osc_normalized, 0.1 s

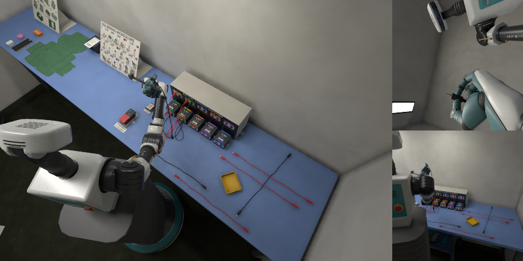R 424 -191 547, -2 -55 84, -100 2 -1, 1, tips 17 35 106, 20 57 108, 7 46 62, -10 43 56, -22 42 51. Base. Camera -157 -474 1207, 48 9 -87, 15 -99 -3

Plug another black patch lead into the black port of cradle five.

[0.001, 0.012, 0.001, 0.000, 0.000, 0.000, 1.00, 0.000, 0.000, 0.000, 0.000, 0.000, 0.000, 0.000, 0.000, 0.000, 0.000, 0.000, 0.000, 0.000, 0.000, 0.000, 0.005, 0.108, -0.054]
